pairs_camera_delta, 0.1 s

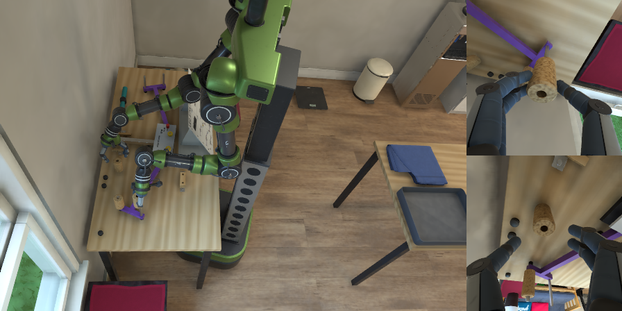R -577 6 1783, -1 70 71, 86 -36 37, 71, tips 0 -45 146, 12 44 147, -12 43 147. L -412 184 1567, -34 53 78, 20 85 -49, 32, tips 0 24 144, 12 -25 146, -12 -25 147. Base. Camera 2446, 15 -57 -81

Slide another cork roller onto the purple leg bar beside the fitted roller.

R: position x=+0 y=+0 z=+0 grip=+1 thumb thumb_x=+0 thumb_y=+0 thumb_z=+0 index index_x=+0 index_y=+1 index_z=+0 middle middle_x=+0 middle_y=+0 middle_z=+0 | L: position x=+5 y=+4 z=+9 rotation rx=+0.0 ry=+0.3 rz=-0.2 grip=-15 thumb thumb_x=+0 thumb_y=-30 thumb_z=-13 index index_x=+0 index_y=+27 index_z=-10 middle middle_x=+0 middle_y=+28 middle_z=-11 | base forward=+0 left=+0 turn_left=+0.0
